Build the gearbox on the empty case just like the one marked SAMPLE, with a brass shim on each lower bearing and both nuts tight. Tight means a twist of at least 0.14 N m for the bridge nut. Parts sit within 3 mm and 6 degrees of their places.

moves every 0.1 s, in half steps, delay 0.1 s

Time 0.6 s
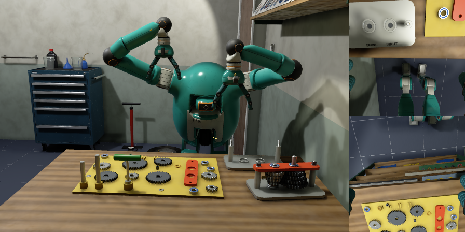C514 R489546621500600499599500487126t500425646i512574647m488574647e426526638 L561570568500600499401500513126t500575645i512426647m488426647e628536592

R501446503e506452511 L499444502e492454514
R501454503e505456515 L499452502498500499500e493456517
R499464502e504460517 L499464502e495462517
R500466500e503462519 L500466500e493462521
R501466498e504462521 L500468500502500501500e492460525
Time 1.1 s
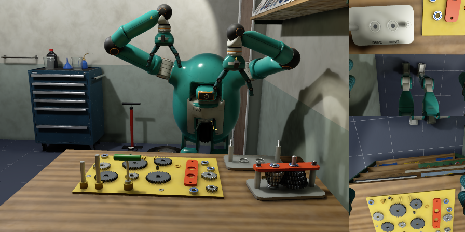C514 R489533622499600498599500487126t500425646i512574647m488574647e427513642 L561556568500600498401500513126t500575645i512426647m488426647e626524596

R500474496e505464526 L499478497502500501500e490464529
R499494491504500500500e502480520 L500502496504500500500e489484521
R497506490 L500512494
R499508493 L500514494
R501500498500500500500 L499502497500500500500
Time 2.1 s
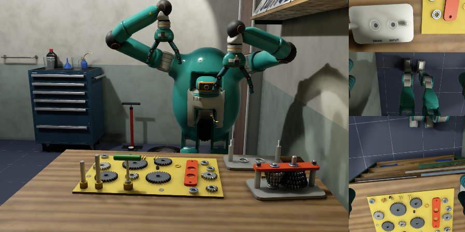C514 R489530621500600500599500487126t500425646i512574647m488574647e428506646 L561554567500600501401499513126t500575645i512426647m488426647e623518601

B508490495
B510486493
B512482491
B514479489
B516477488
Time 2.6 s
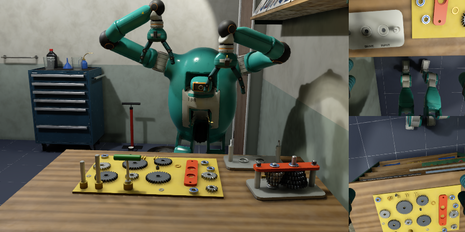C514 R479529618499600500599501484126t500425646i512574647m488574647e421506645 L550554563499600501401499515126t500575645i512426647m488426647e615518596

B518474487
L500500500 B520471486
B522469484
B523467483
B524465482
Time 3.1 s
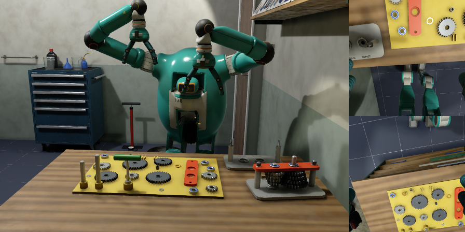C514 R459529613500600500598500479126t500425646i512574647m488574647e403506644 L526554554500600500402499521126t500575645i512426647m488426647e594518584

B525463481
B526462480
B527461480
B527461480
B527461480
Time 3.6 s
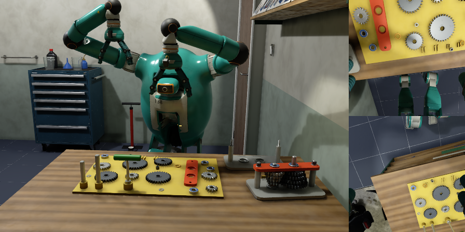C514 R431529609500600500596500472126t500425646i512574647m488574647e378506644 L494554545500600501404500528126t500575645i512426647m488426647e564518570

B527461480
B527461480
B526461480
B525462481
B524464482
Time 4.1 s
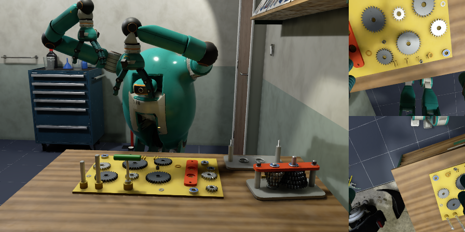C514 R402529607500600500594500465126t500425646i512574647m488574647e351506645 L460554538500600501406500535126t500575645i512426647m488426647e531518558

B524466482
B523468483
B521470485
B519472486
B517475487
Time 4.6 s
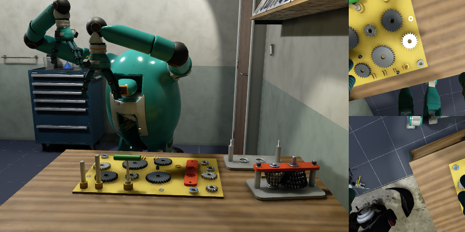C514 R377530606500600500591500459126t500425646i512574647m488574647e329506648 L431554534500600501409500541126t500575645i512426647m488426647e503518549

B515478488
B513481490
B511484492
B509488494
B506492496
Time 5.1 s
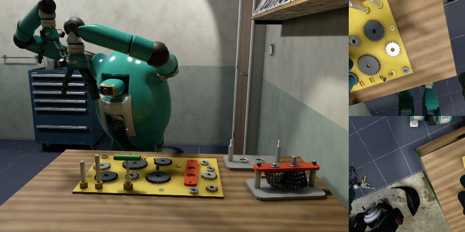C514 R362530607500600500590500455126t500425646i512574647m488574647e315506651 L413554533500600501410500544126t500575645i512426647m488426647e484518545

B504495497
hold
hold
hold
hold
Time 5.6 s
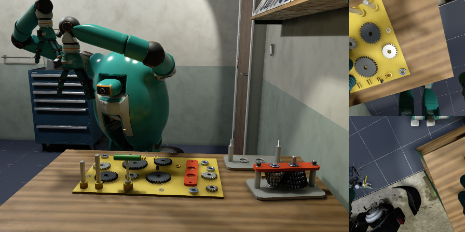C514 R360529607500600500589500455126t500425646i512574647m488574647e312506652 L410554533500600501411500545126t500575645i512426647m488426647e480518544

hold
L501498503
L509492515500494500500e512486503
L518490531500486500500t500496500i500504500m500504500e528470505
L529506551499476502500t500488500i500512500m500512500e547464506
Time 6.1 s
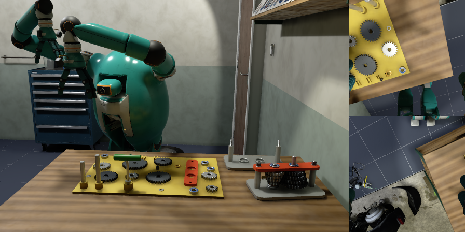C514 R360529607500600500589500455126t500425646i512574647m488574647e312506652 L412553535500600501409500542126t500575645i512426647m488426647e481517544

L538532565500468500500t500488500i500512500m500512500e555482503
L543544570500464500500t500490500i500511500m500511500
L540554566500464500500t500493500i500511500m500511500
L533564557501464498500t500495500i500511500m500511500
L527574546501464498500t500495500i500511500m500511500
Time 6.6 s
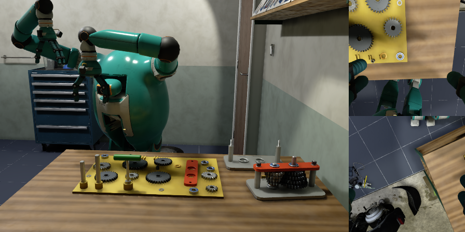C514 R360529607500600500589500455126t500425646i512574647m488574647e312506652 L422563552500600499401500513097t500559646i512445647m488445647e494513545

L520584534501464498500t500494500i500511500m500511500
L515588526502464496500t500492500i500511500m500511500
L511592520501464498500t500491500i500511500m500511500
L509592515500464500500t500491500i500512500m500512500
L506594511500462500500t500491500i500512500m500512500
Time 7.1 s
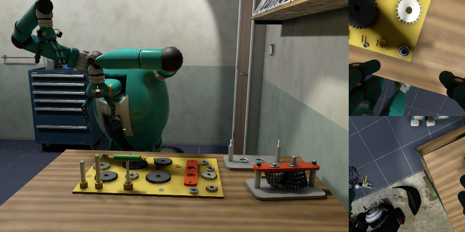C514 R360529607500600500589500455126t500425646i512574647m488574647e312506652 L427587561502600500402502479070t500549646i512461647m488461647e497522543

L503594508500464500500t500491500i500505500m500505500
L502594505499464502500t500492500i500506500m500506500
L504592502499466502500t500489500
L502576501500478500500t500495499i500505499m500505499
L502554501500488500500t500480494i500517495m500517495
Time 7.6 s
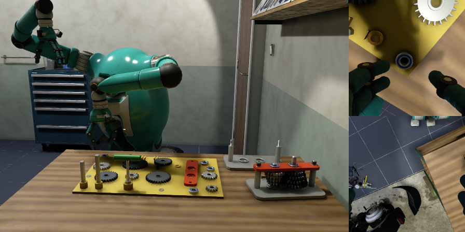C514 R360529607500600500589500455126t500425646i512574647m488574647e312506652 L428612563502600501414502449046t500534646i512472647m488472647e497537542

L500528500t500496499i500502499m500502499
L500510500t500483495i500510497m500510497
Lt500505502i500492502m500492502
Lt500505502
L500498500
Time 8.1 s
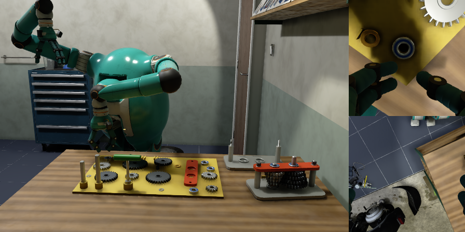C514 R360529607500600500589500455126t500425646i512574647m488574647e312506652 L428617563502600501416502446027t500523643i512478645m488478645e496542542

L502490496500490500500
L504484495500476500500
L507488494499456502500
L507496494499438502500
L507500494500430500500
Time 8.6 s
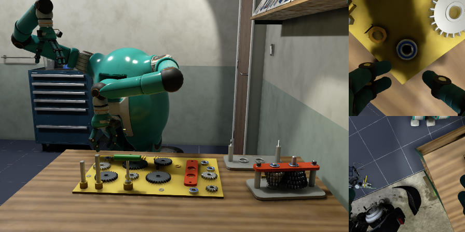C514 R360529607500600500589500455126t500425646i512574647m488574647e312506652 L429615562501600501431502427038t500528645i512473646m488473646e498541542

L507500494500430500500
L507502494500428500500
L507502494500428500500e510500502
L508500492499432502500e510498502
L508502490499440502500e514500502
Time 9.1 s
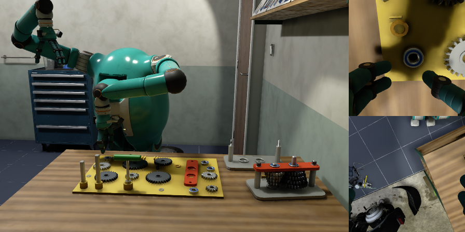C514 R360529607500600500589500455126t500425646i512574647m488574647e312506652 L430615560501600502491502400038t500528645i512473646m488473646e501542543

L513508488500464500500
L515510485
L510508491
L505504498
hold
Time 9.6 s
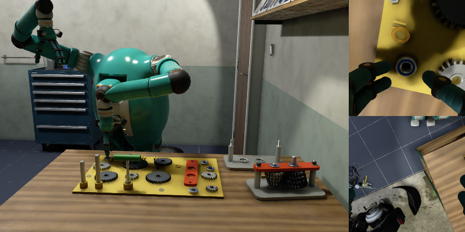C514 R360529607500600500589500455126t500425646i512574647m488574647e312506652 L433617557500600502513502401038t500528645i512473646m488473646e505543543

L500500500
L500502500
L500516500
L500532500
L500534500
L500528500
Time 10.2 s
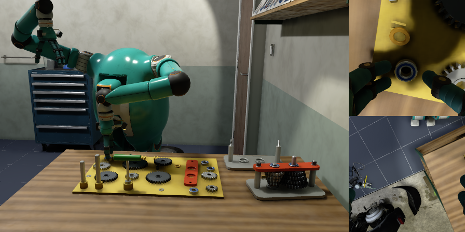C514 R360529607500600500589500455126t500425646i512574647m488574647e312506652 L433621557500600502512502401038t500528645i512473646m488473646e505545543

L497516501
L499506502
hold
Lt500497500i500503500m500503500
Lt500496500i500504500m500504500
Li500504500
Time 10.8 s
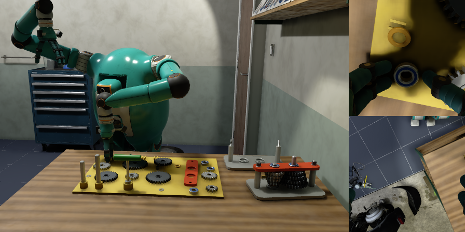C514 R360529607500600500589500455126t500425646i512574647m488574647e312506652 L433624558500600502512502401036t500527645i512474646m488474646e504547543

Lt500496500i500504500m500504500
Lt500496500i500504500m500504500
Lt500496500i500504500m500504500
L500502500t500496500i500504500m500504500
Lt500501500i500504500m500499500
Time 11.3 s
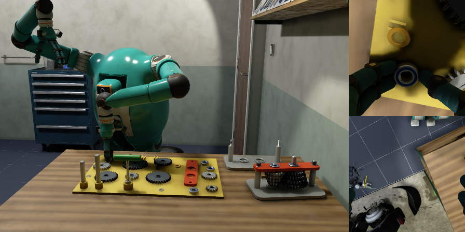C514 R360529607500600500589500455126t500425646i512574647m488574647e312506652 L433624557500600501512501401027t500524645i512480646m488479646e504547543

Lt500499500i500501500m500501500
Lt500496499i500502499m500503499
Lt500493498i500503499m500505499
hold
Lt500493498i500504499
hold
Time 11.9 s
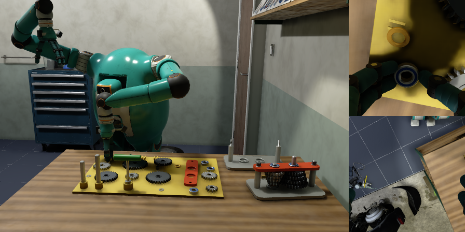C514 R360529607500600500589500455126t500425646i512574647m488574647e312506652 L433624557500600502512502401025t500523645i512481646m488480646e504547543

hold
L500492500
L504480500
L522464498t500495499i500503499
L548454498t500496499m500504499
L577458497500502500500
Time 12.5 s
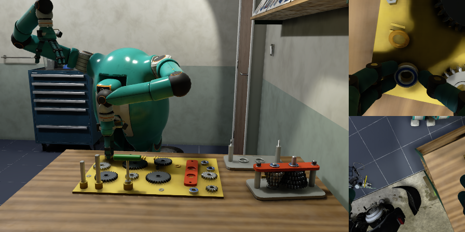C514 R360529607500600500589500455126t500425646i512574647m488574647e312506652 L435620557500600502512502401025t500522645i512481646m488480647e507544544

L595468496500504500500
L606476494
L608478495500504500500e602448557
L608482495501504498500
L608484495
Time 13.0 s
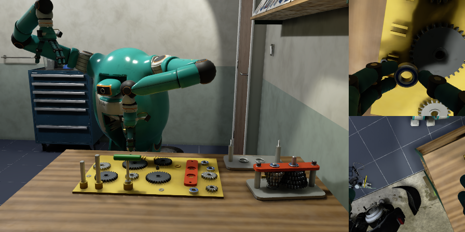C514 R360529607500600500589500455126t500425646i512574647m488574647e312506652 L460611556500600501510501400025t500522645i512481646m488480647e532532554

L610484496503502499500
L610482496502504501500
L608484495500504500500
L608484495501504498500
L608484495
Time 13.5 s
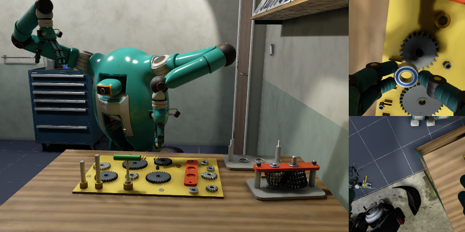C514 R360529607500600500589500455126t500425646i512574647m488574647e312506652 L490606555499600502507502400025t500522645i512481646m488480647e554518577

L608484495501502498500
L608484495501504498500e521460585
L606484496e514470575
L607484497500504500500
L608482495500504500500
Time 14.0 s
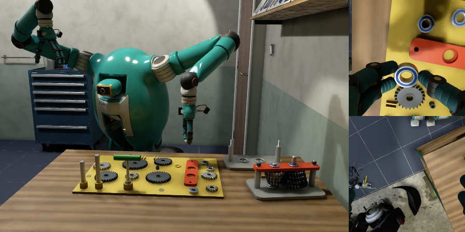C514 R360529607500600500589500455126t500425646i512574647m488574647e312506652 L519602553500600502505502400025t500522645i512481646m488480647e561506601

L607484497
L607484497501504498500
L608484495e503498534
L608484495500504500500
L607490497
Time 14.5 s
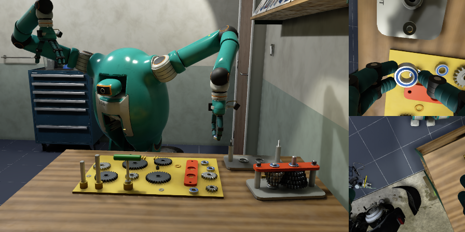C514 R360529607500600500589500455126t500425646i512574647m488574647e312506652 L548597552501600502502502400025t500522645i512481646m488480647e561501614

L607500497500504500500
L602520494501504498500
L594540493501504498500
L573564496e509532463
L552580495498504499500t500495499
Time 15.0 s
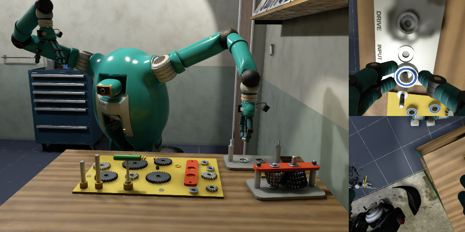C514 R360529607500600500589500455126t500425646i512574647m488574647e312506652 L576600551500600503498503400025t500522645i512481646m488480647e562504612

L528574496i500504499m500505499
L511556500t500494499
L502530501501500498500t500494498i500505499m500506498
Li500504499m500505498
Lt500496499i500503499m500504499
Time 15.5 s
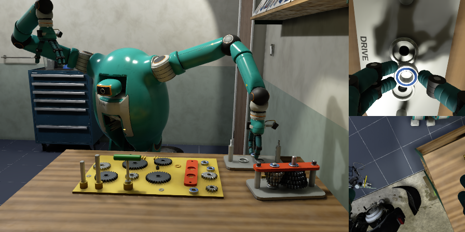C514 R360529607500600500589500455126t500425646i512574647m488574647e312506652 L583617550500600502497502400024t500522646i512481646m488480647e563510602

hold
L502500501
L516502502
L530506506
L528514505
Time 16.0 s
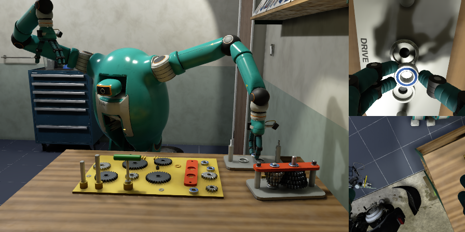C514 R360529607500600500589500455126t500425646i512574647m488574647e312506652 L585617551501600502497502400025t500523646i512481646m488480647e563511602

L518520503
L508516501
L502508501
L500506500
L500506500t500496499i500502499m500503499
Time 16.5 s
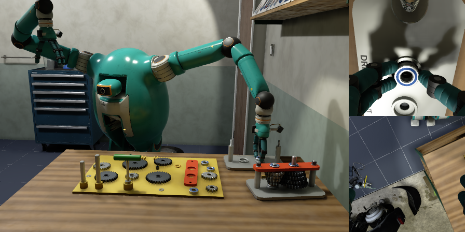C514 R360529607500600500589500455126t500425646i512574647m488574647e312506652 L589620552501600502497502400025t500523646i512481646m488480646e563512599

Lt500499500i500501500m500501500
Lt500501500i500499500m500499500
Lt500502500i500497501m500497501
Lt500503500i500496501m500496501
Lt500504500i500495501m500495501
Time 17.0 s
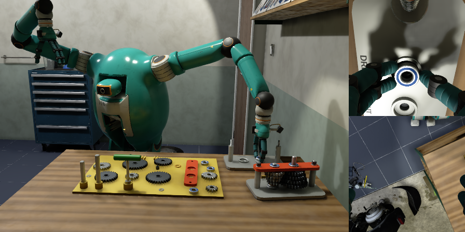C514 R360529607500600500589500455126t500425646i512574647m488574647e312506652 L589621552501600503497503400027t500525646i512481646m488480646e563513599

Lm500495501
Lt500501500i500494501m500494501
hold
Li500493501m500499500
Li500493501
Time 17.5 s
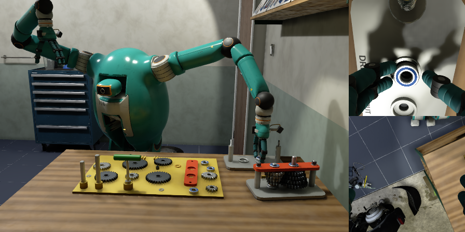C514 R360529607500600500589500455126t500425646i512574647m488574647e312506652 L589621551501600502497502400034t500528646i512479646m488474647e563513598

Li500492502
Li500497501
Li500501500
hold
L500496500
L498476499500504500500
